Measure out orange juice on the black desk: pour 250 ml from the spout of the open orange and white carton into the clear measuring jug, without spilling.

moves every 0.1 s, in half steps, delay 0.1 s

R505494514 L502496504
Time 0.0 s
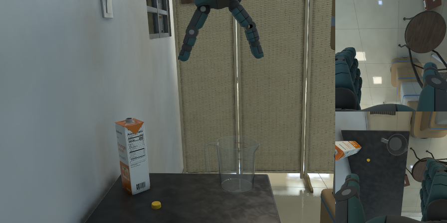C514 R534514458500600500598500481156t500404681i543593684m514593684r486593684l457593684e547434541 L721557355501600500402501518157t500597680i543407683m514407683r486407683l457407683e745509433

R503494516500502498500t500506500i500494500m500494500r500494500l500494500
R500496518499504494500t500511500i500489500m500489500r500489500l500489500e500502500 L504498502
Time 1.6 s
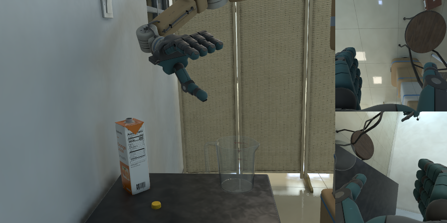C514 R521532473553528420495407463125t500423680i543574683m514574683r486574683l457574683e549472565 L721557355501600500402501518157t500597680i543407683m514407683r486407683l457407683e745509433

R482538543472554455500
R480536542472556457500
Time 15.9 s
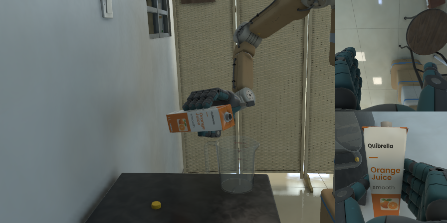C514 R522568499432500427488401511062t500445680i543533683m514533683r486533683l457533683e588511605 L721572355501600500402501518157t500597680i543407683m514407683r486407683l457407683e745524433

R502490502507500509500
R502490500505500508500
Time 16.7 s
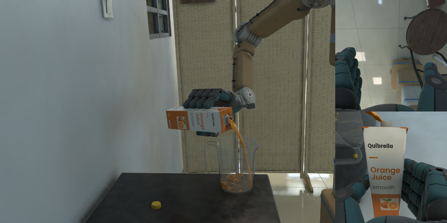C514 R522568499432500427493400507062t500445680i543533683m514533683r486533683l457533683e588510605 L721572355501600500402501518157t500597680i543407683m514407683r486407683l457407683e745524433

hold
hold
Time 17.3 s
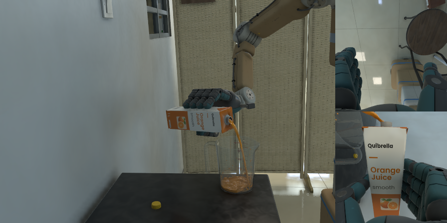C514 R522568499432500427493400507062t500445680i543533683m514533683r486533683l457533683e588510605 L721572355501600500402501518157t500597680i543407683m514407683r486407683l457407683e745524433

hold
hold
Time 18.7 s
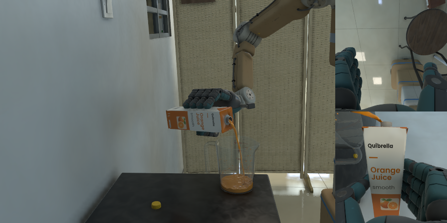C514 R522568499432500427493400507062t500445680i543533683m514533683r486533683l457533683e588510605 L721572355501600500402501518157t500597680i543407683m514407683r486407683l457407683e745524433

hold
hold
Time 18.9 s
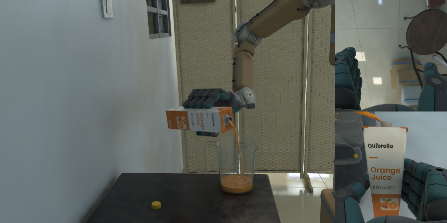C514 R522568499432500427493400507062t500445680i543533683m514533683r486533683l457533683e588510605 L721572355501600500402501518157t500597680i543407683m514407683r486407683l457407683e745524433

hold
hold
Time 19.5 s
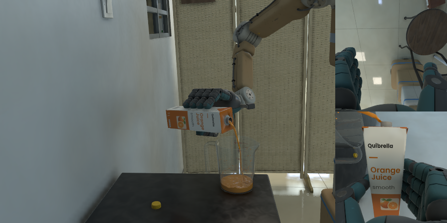C514 R522568499432500427496400504062t500445680i543533683m514533683r486533683l457533683e588510605 L721572355501600500402501518157t500597680i543407683m514407683r486407683l457407683e745524433

hold
R504492502502500502500
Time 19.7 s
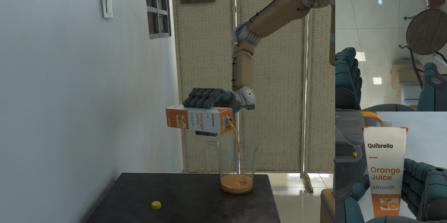C514 R522567499432500427497400503062t500445680i543533683m514533683r486533683l457533683e587510605 L721572355501600500402501518157t500597680i543407683m514407683r486407683l457407683e745524433

R504492502
hold
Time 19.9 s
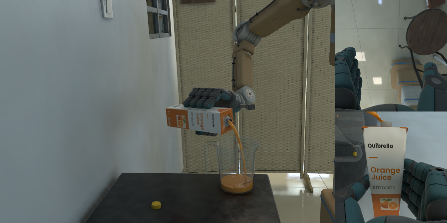C514 R522567499432500427498400502062t500445680i543533683m514533683r486533683l457533683e587509605 L721572355501600500402501518157t500597680i543407683m514407683r486407683l457407683e745524433

R502492500500500502500
hold
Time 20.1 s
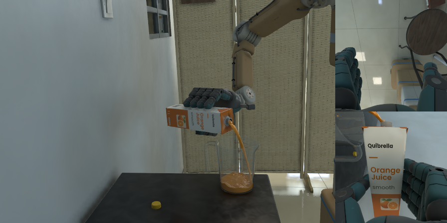C514 R522567499432500427498400502062t500445680i543533683m514533683r486533683l457533683e587509605 L721572355501600500402501518157t500597680i543407683m514407683r486407683l457407683e745524433

hold
R504494502502500502500
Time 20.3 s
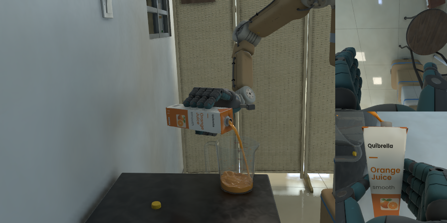C514 R522567499432500427498400502062t500445680i543533683m514533683r486533683l457533683e587510605 L721572355501600500402501518157t500597680i543407683m514407683r486407683l457407683e745524433

hold
R502492502
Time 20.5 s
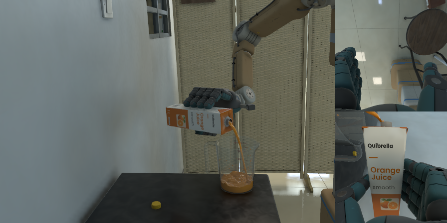C514 R522567499432500427499400501062t500445680i543533683m514533683r486533683l457533683e587509605 L721572355501600500402501518157t500597680i543407683m514407683r486407683l457407683e745524433

R502492502500500502500
hold
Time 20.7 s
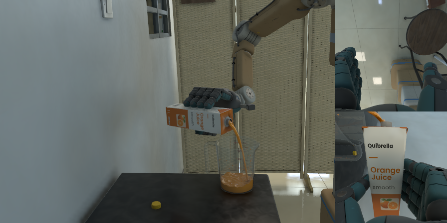C514 R522567499432500427499400501062t500445680i543533683m514533683r486533683l457533683e587509605 L721572355501600500402501518157t500597680i543407683m514407683r486407683l457407683e745524433

hold
hold
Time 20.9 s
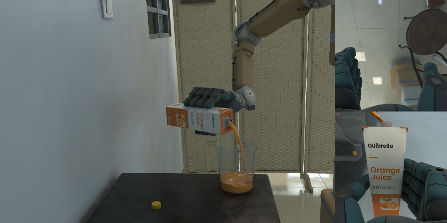C514 R522567499432500427500400501062t500445680i543533683m514533683r486533683l457533683e587509605 L721572355501600500402501518157t500597680i543407683m514407683r486407683l457407683e745524433

hold
hold
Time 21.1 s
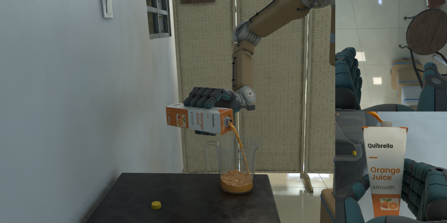C514 R522567499432500427500400501062t500445680i543533683m514533683r486533683l457533683e587509605 L721572355501600500402501518157t500597680i543407683m514407683r486407683l457407683e745524433

hold
hold
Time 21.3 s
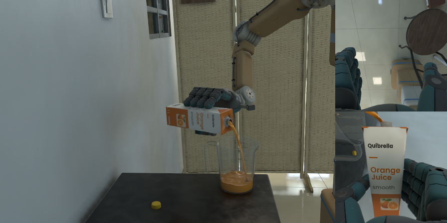C514 R522567499432500427500400501062t500445680i543533683m514533683r486533683l457533683e587509605 L721572355501600500402501518157t500597680i543407683m514407683r486407683l457407683e745524433

hold
hold
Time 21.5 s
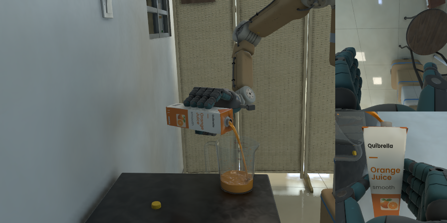C514 R522567499432500427500400501062t500445680i543533683m514533683r486533683l457533683e587509605 L721572355501600500402501518157t500597680i543407683m514407683r486407683l457407683e744524433

hold
hold
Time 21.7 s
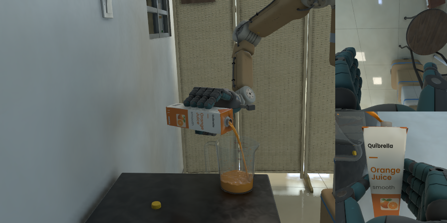C514 R522567499432500427500400501062t500445680i543533683m514533683r486533683l457533683e587509605 L721572355501600500402501518157t500597680i543407683m514407683r486407683l457407683e744524433

hold
hold
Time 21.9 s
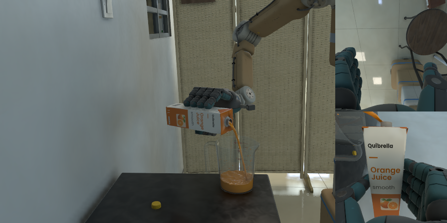C514 R522567499432500427500400501062t500445680i543533683m514533683r486533683l457533683e587509605 L721572355501600500402501518157t500597680i543407683m514407683r486407683l457407683e744524433

hold
hold
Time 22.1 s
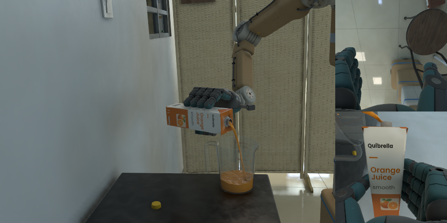C514 R522567499432500427500400501062t500445680i543533683m514533683r486533683l457533683e587509605 L721572355501600500402501518157t500597680i543407683m514407683r486407683l457407683e744524433

hold
hold
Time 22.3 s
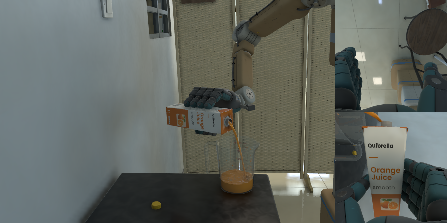C514 R522567499432500427500400501062t500445680i543533683m514533683r486533683l457533683e587509605 L721572355501600500402501518157t500597680i543407683m514407683r486407683l457407683e744524433

hold
hold
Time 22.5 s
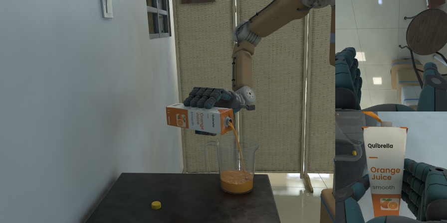C514 R522567499432500427500400501062t500445680i543533683m514533683r486533683l457533683e587509605 L721572355501600500402501518157t500597680i543407683m514407683r486407683l457407683e744524433

hold
hold
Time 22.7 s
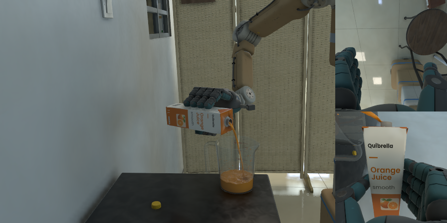C514 R522567499432500427500400501062t500445680i543533683m514533683r486533683l457533683e587509605 L721572355501600500402501518157t500597680i543407683m514407683r486407683l457407683e744524433

hold
hold
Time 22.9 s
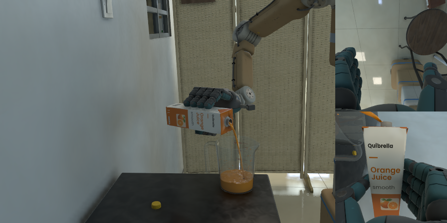C514 R522567499432500427500400501062t500445680i543533683m514533683r486533683l457533683e587509605 L721572355501600500402501518157t500597680i543407683m514407683r486407683l457407683e744524433

hold
hold
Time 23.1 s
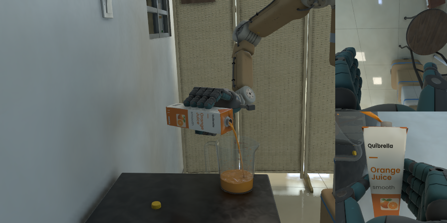C514 R522567499432500427500400501062t500445680i543533683m514533683r486533683l457533683e587509605 L721572355501600500402501518157t500597680i543407683m514407683r486407683l457407683e744524433

hold
hold
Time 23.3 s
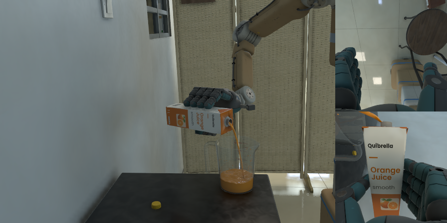C514 R522567499432500427500400501062t500445680i543533683m514533683r486533683l457533683e587509605 L721572355501600500402501518157t500597680i543407683m514407683r486407683l457407683e744524433

hold
hold
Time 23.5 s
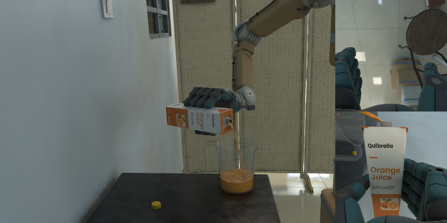C514 R522567499432500427500400501062t500445680i543533683m514533683r486533683l457533683e587509605 L721572355501600500402501518157t500597680i543407683m514407683r486407683l457407683e744524433

hold
hold
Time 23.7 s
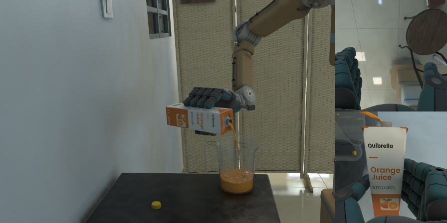C514 R522567499432500427500400501062t500445680i543533683m514533683r486533683l457533683e587509605 L721572355501600500402501518157t500597680i543407683m514407683r486407683l457407683e744524433

hold
hold
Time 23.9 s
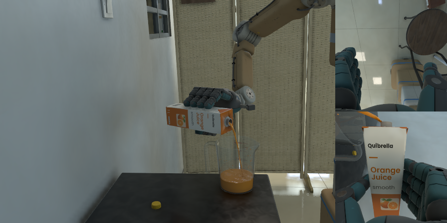C514 R522567499432500427500400501062t500445680i543533683m514533683r486533683l457533683e587509605 L721572355501600500402501518157t500597680i543407683m514407683r486407683l457407683e744524433

R502496502496500496500
R502498502491500491500
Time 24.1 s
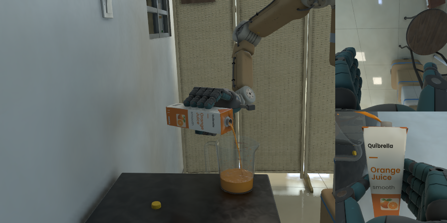C514 R522567499432500427498400502062t500445680i543533683m514533683r486533683l457533683e587509605 L721572355501600500402501518157t500597680i543407683m514407683r486407683l457407683e744524433

R502500502485500485500
R502500500482500480500
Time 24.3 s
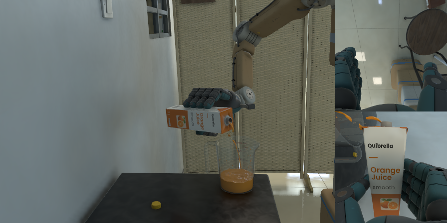C514 R522568499432500427490401509062t500445680i543533683m514533683r486533683l457533683e588510605 L721572355501600500402501518157t500597680i543407683m514407683r486407683l457407683e744524433

R502500502480500478500
R502500504478500478500
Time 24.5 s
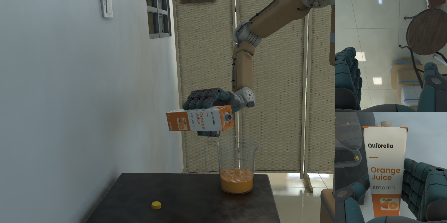C514 R522569499432500427484402515062t500445680i543533683m514533683r486533683l457533683e588511604 L721572355501600500402501518157t500597680i543407683m514407683r486407683l457407683e744524433

R501498508480500480500
R505494514481500482500
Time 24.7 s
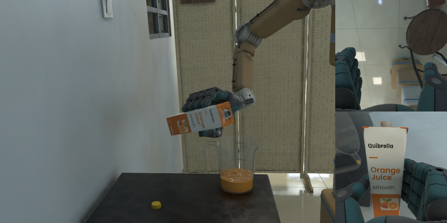C514 R522569500432500427476406523062t500445680i543533683m514533683r486533683l457533683e588511605 L721572355501600500402501518157t500597680i543407683m514407683r486407683l457407683e744524433

R514492529481500482500
R523492542483500483500
